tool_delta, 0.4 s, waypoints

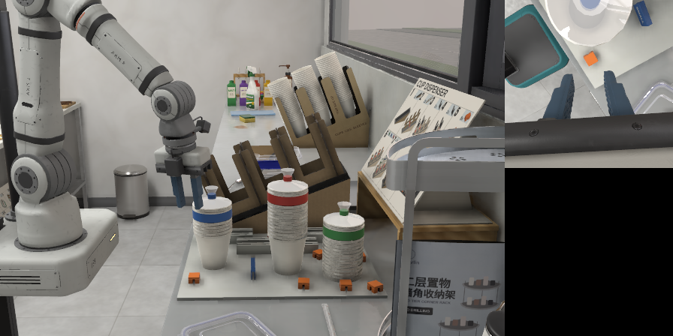R -139 384 1130, 9 99 9, 90 -5 -43, 33. Camera 573, 0 26 96, 100 1 0

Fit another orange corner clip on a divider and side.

R468508595510499460500
